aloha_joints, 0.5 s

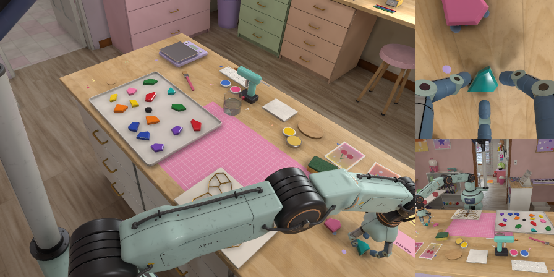R joints 26 69 37 4 66 14, 606 -307 30, 0 0 -100, 75 -66 0, 44, tips 0 -29 147, 26 15 147, -27 15 146. Torso joints 270. Base. Camera -42 -287 891, 48 52 -71, 75 -66 2
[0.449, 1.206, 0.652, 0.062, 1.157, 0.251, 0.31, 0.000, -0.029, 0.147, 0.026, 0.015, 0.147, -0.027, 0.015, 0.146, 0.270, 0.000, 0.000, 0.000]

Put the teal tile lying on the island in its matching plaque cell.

[0.448, 1.231, 0.643, 0.062, 1.139, 0.250, 0.11, 0.000, -0.018, 0.147, 0.019, 0.011, 0.147, -0.019, 0.011, 0.146, 0.270, 0.000, 0.000, 0.000]
